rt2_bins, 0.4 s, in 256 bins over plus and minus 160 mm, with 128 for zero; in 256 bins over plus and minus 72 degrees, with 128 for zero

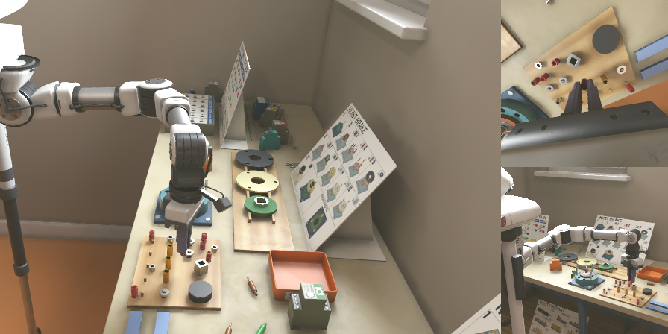R 687 -371 82, 0 0 -100, -32 -95 0, 11. Base. Camera 692 -1167 684, 13 88 -45, 99 -9 11

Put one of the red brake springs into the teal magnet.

0 119 178 171 128 128 127 233 128 128 128
